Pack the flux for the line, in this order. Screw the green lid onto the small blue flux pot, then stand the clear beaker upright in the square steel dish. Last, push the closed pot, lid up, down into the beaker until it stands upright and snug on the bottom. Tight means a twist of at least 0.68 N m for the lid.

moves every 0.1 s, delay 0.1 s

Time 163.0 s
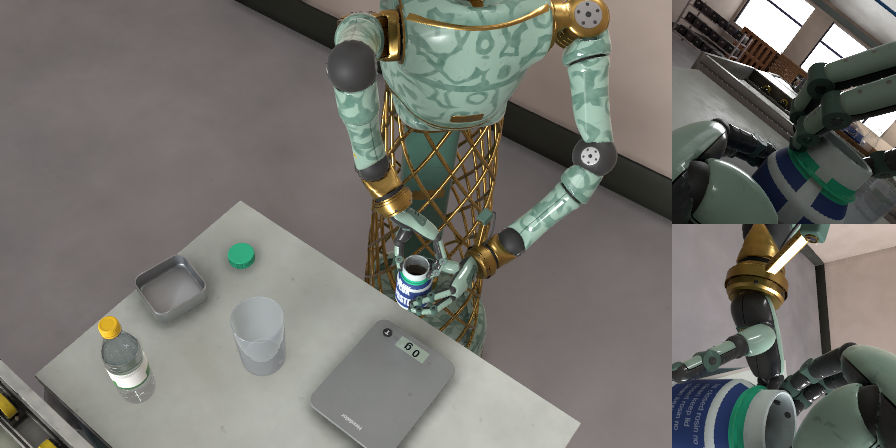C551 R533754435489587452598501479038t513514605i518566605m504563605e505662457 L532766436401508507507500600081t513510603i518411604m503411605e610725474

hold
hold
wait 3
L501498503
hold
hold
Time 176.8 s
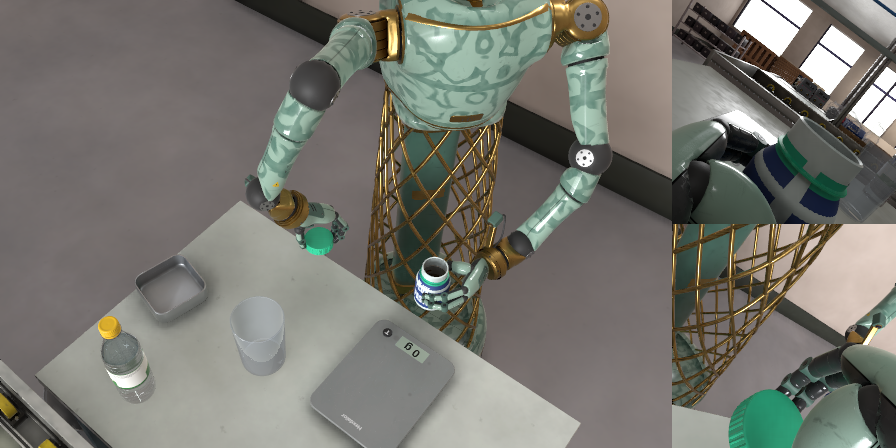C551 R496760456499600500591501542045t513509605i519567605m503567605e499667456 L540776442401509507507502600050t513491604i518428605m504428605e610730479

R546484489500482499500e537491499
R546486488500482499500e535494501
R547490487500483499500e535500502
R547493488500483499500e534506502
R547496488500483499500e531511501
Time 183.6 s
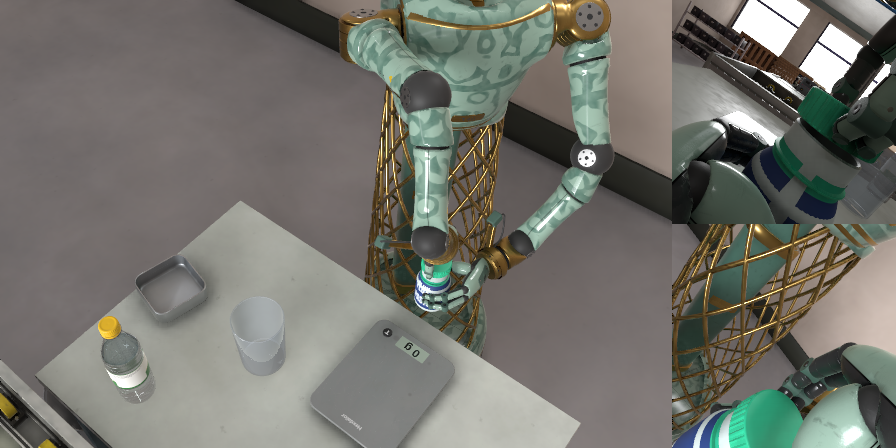C551 R543759442500600500548500587045t513510605i517567605m504567605e531675456 L540776442401513507507504600050t512491604i518429605m504428606e610729479

hold
R500502503
R500505503
R500508502 Lt504468492
R500509502
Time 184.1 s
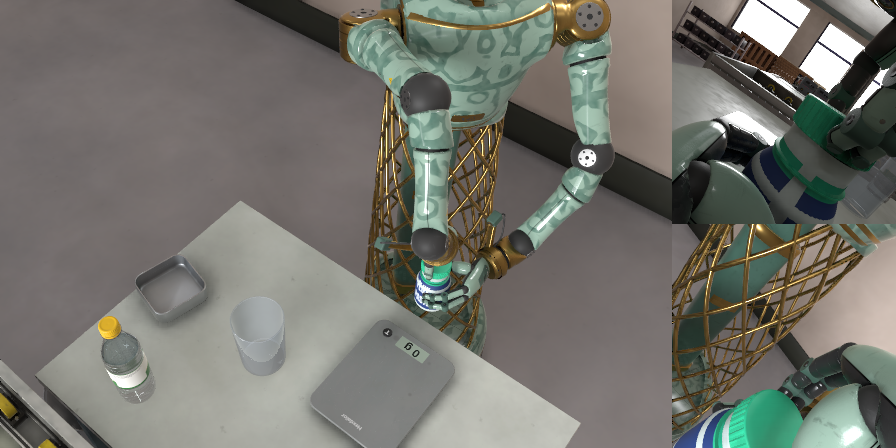C551 R543760442500600500548500587045t513510605i517567605m504567605e531676456 L540776442401513507507504600050t511491604i518429605m504428606e611729479

R500508502
R500507502
R500504502
hold
hold
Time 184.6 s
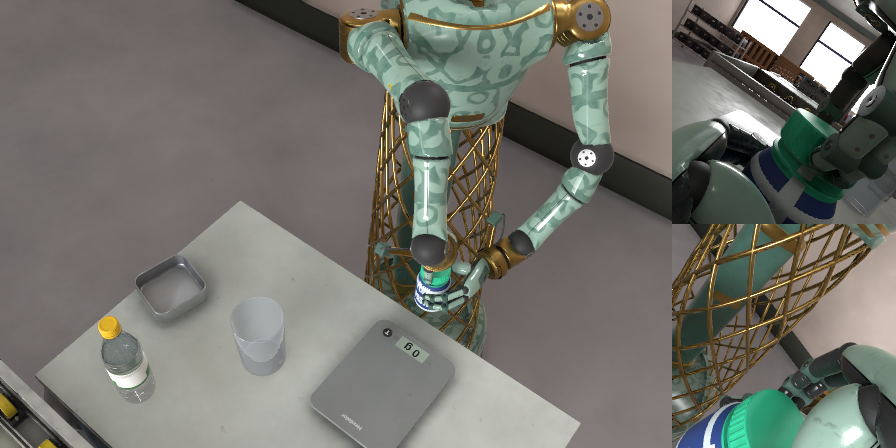C551 R543764442500600500548500587045t513510605i517567605m504567605e531679455 L540776442401513507507503600050t512491604i517429605m503428606e610729479

R500502502500507500500m500488496
R500502502500516500500
R500501502500525499500
R500501502500533499500e482493495 Lt505468492m500512497
R500502502501536499500
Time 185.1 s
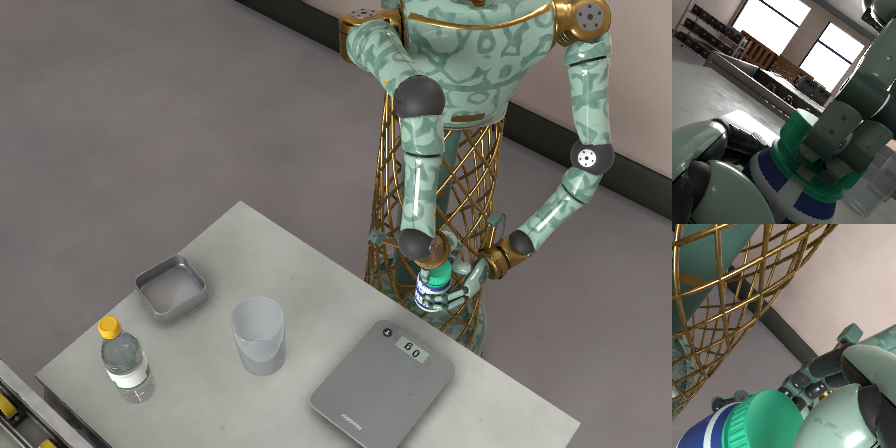C551 R543764442500600499576501565045t513509605i517567605m504567605e527674455 L541776442401513507507503600050t511490604i517428605m503428606e611729479

R501501501501536499500
R501501501500536500500
R501502501500536500500
R501502500500536499500
R501501500500536499500
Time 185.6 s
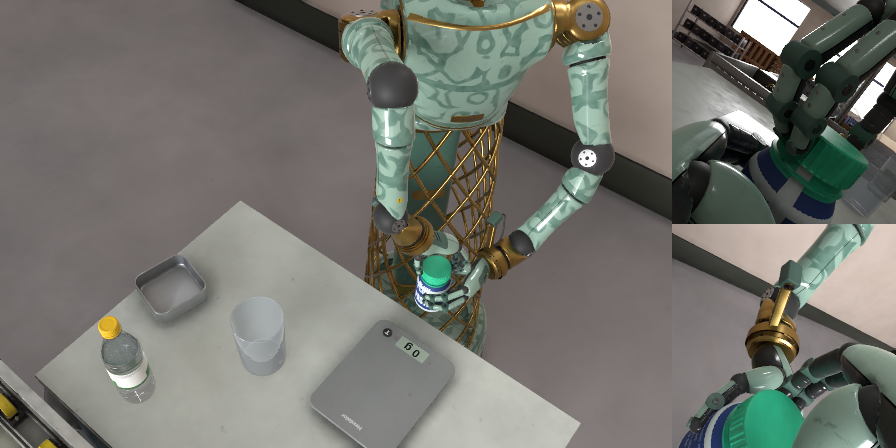C551 R543764442500600499600500510045t513509605i517567605m504566605e519669454 L541776442401513507507504600050t511490604i517428605m502428605e611729479

R501501501501536499500
R501501502501536499500
R501501502500536500500
R501502501500536500500
R501502500500536500500
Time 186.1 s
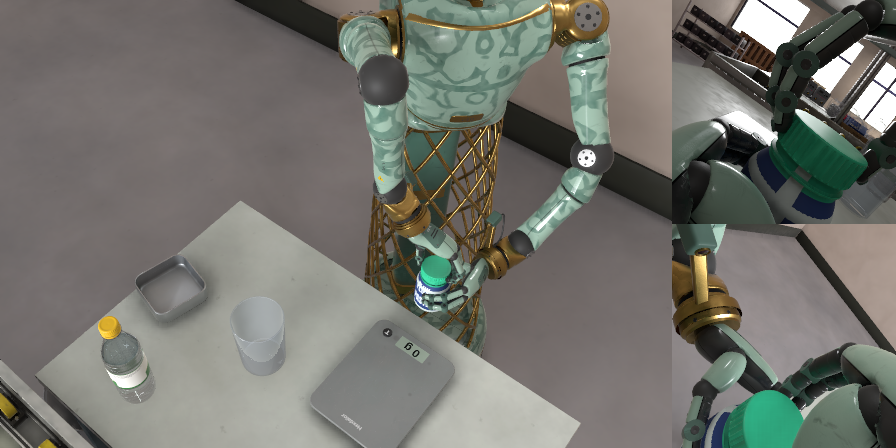C551 R543764442500600501583500445045t513509605i517566605m504566604e516667455 L540776442401513507507504600050t511490604i517428605m502428605e611729479

R500501500499536500500
R499501500499536500500e519503504
R499501500499536500500e509505501
R498501500500536500500e503506499
R498501500500536500500e502507498
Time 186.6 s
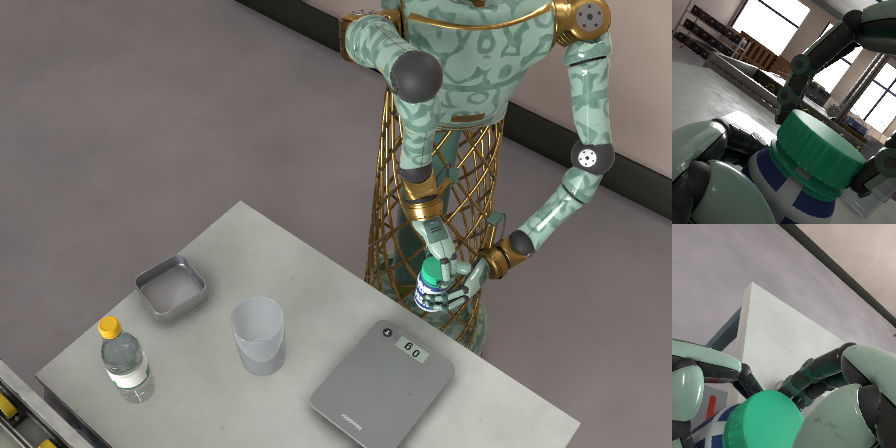C551 R543764441500600500524500403045t513509605i517566605m504566604e528667457 L540776442401512507507504600050t512490604i517428605m502428605e611729479

R499501500500536500500t502533492m500489498e503508498
R499501501500536500500e501510497
R498502501500536500500
R498501501500536501500e506510499
R499501501500536501500
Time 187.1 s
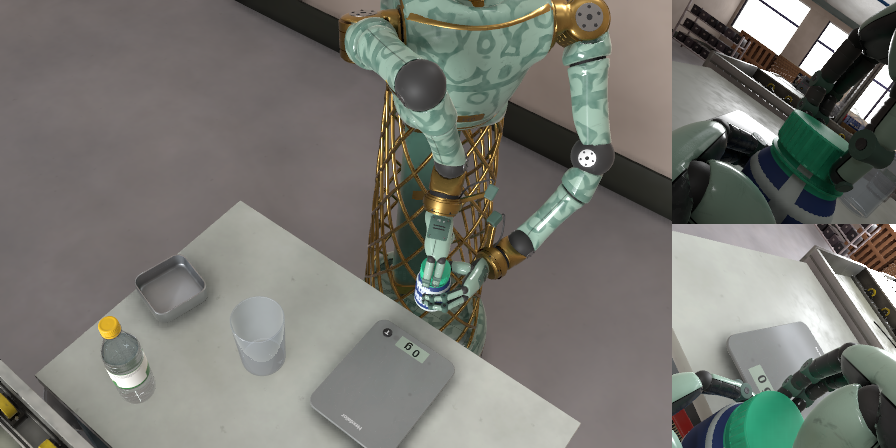C551 R543764441500600500458500409045t512509604i517566605m503566605e530671457 L540776442401512507507503600050t513490604i517428605m502428605e611729479

R498501501500536500500
R498501502499536500500
R498501502499536500500
R498501502500536500500
R498501502500536500500
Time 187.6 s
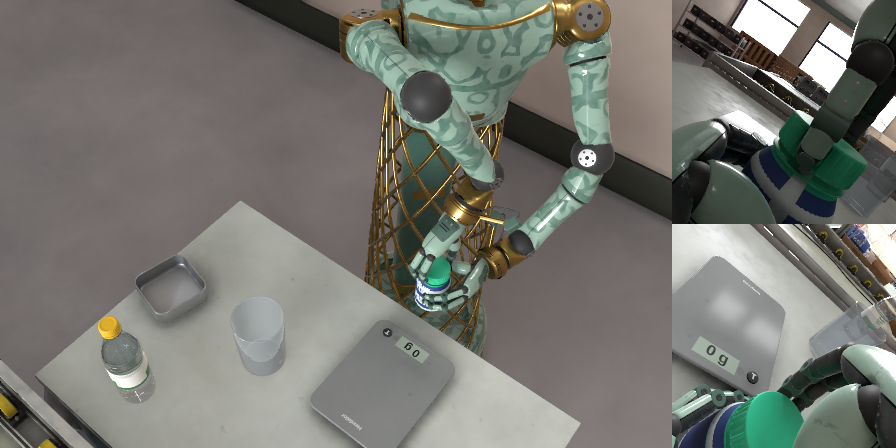C551 R542764441500600500413500450045t511509604i517566605m503566605e531675456 L540776442401513507507504600050t513490604i517428605m502428605e610729479

R498501502500536500500
R498501502500536500500
R498501502500536500500
R499501502500536500500
R499501503500536500500
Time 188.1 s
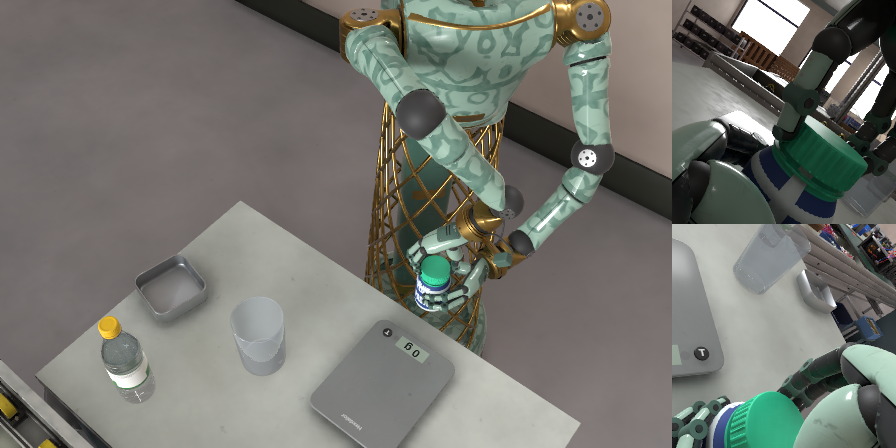C551 R542764442500600500401500515045t510509604i517566605m503566605e530682454 L540776442401513507507504600050t512490604i517428605m503428605e611729479

R499501503500535500500t508533492i500480496m501488497
R498500503500529500500
R497500503500521501500t512534492i499481496 Lt505473494i499520498m501511498
R498500502500512501500t515534492
Rt518534492m499487496
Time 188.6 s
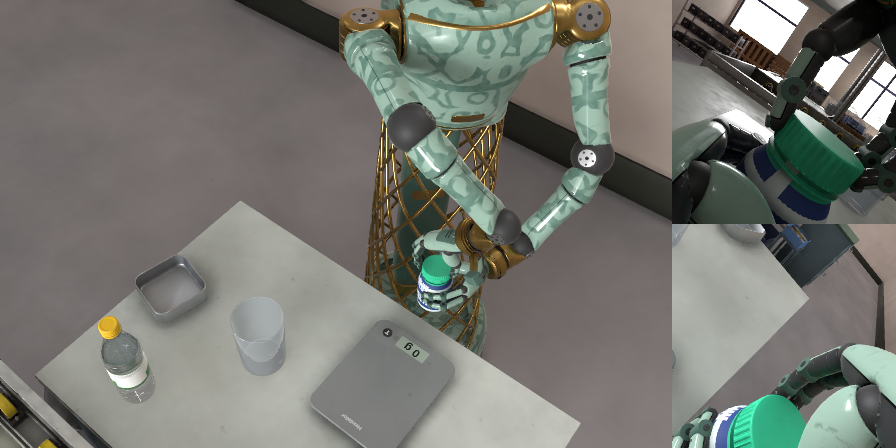C551 R542764442500600500421500561044t503509603i520564605m505567605e527687453 L540776443401513508508504600045t512487603i517430605m503431605e610729479

hold
Rt520534491
R498500502500503500500
R498500502500510500500t521535491i497482495
R498500502500518500500
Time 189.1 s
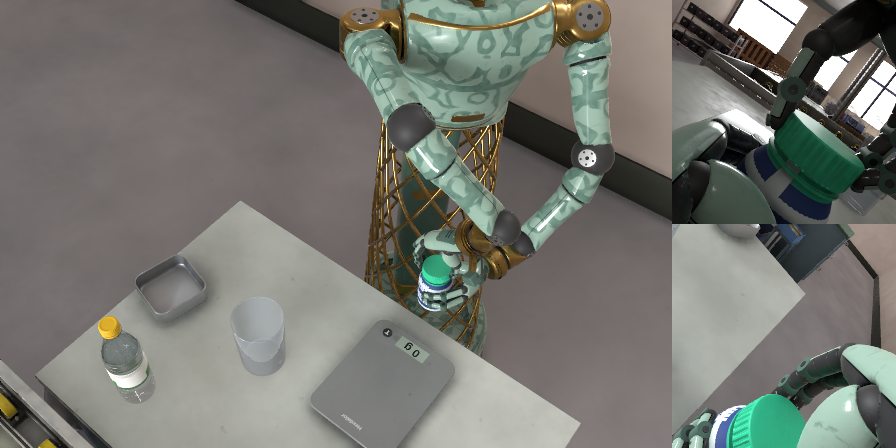C551 R542764442500600500424501566044t505509604i520564605m505567605e526688453 L540776443401513508509504600045t513488604i517431605m503431605e610729479

R498500502500521501500t522535491m498487496
R498500502500522501500 Lt503471493i500518498m501507498
R497500503500522501500
R497500503501521501500t520536490m500489497
R497500502501514501500
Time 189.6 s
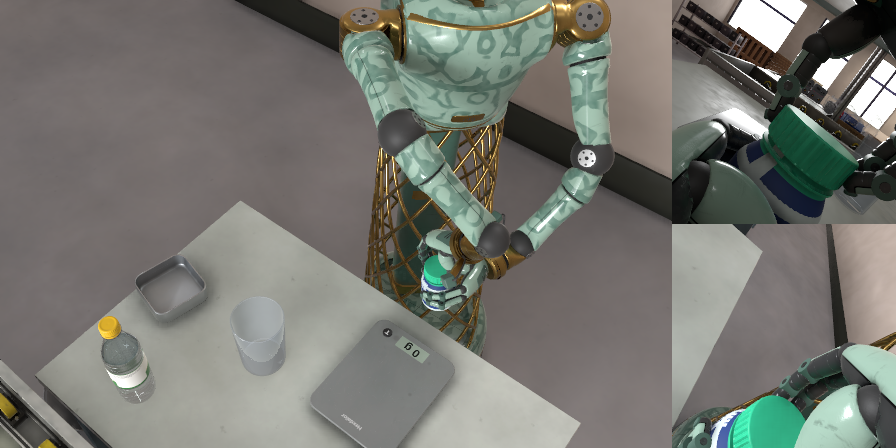C551 R543764442501600500452501588044t508508604i519563605m503566605e523690452 L540776443401513509509503600039t514485603i517432605m504436604e610729479

L503499500t501474494i500517498
hold
hold
R498500502500510501500
R498500503501515500500t513534490i498484496m499487497
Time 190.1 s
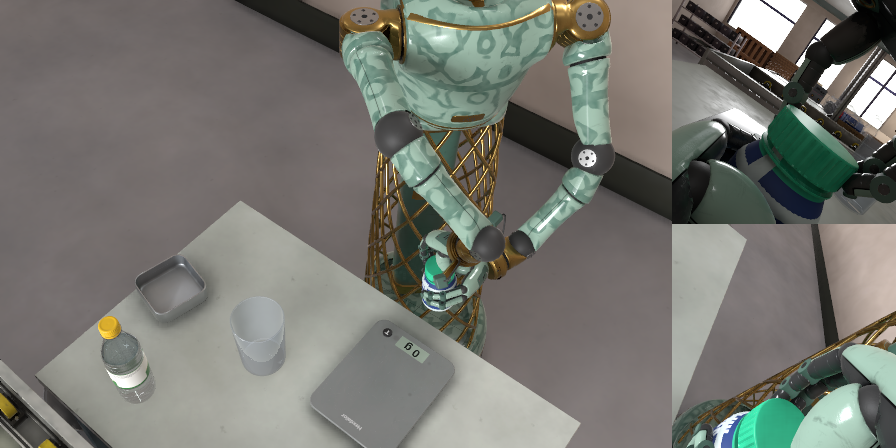C551 R543764442500600499457501590040t518511604i518562605m503567605e522690452 L540775443401513509509503600038t513485603i517433605m504436604e611729478

R499499503501511500500t500526493i499483496m500484496
Rt488516495i500485496m501488498
R501499501499501500500i501488496
R501499500t490506499i500487496m501488498
Rt496505499m501489498
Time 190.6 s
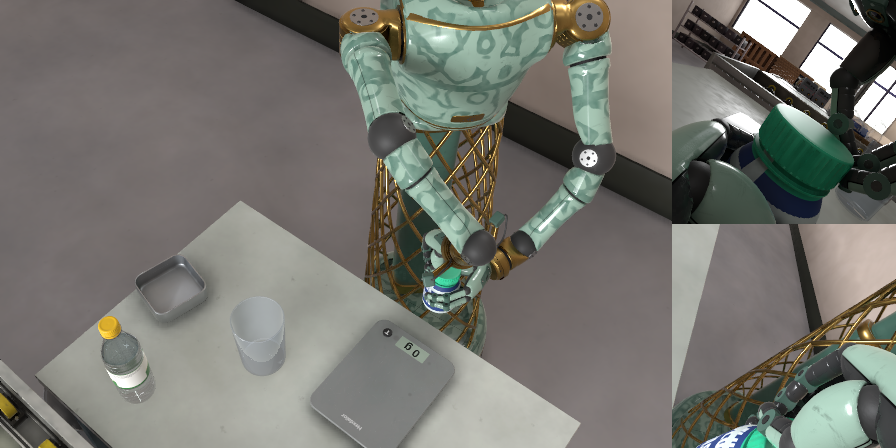C551 R542764443500600500469499595000t523542597i517547602m503557604e520690451 L541775442401512506507504600038t513484603i517432605m504435605e611729479

R499497501t494493505i500501502m500499501
R495494502t491469510i501521505m500515503
R487485502499498501500t491452507i501535503m500529501
R479476501498496503500t491448501i501538499m500531499
R468474498497493507500t493460493
